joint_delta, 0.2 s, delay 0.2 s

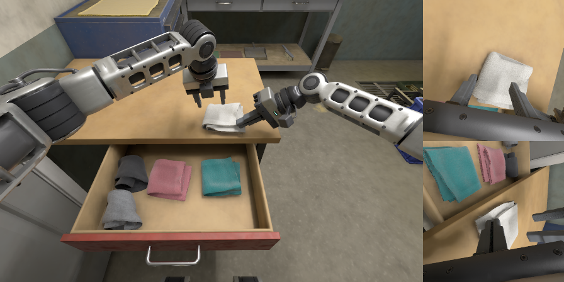R joints 61 39 -71 76 113 -56 20, 534 -91 837, 10 76 -64, -1 64 76, 2. L joints 76 9 -73 68 61 -81 -123, 584 1 880, 31 -13 -94, 2 -99 14, 61. Torso joints 359. Base. Head 0 49. Camera 118 0 1229, 66 0 -75, 0 -100 0

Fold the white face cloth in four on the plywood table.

R495511506499507490491502 B500500500 E499501
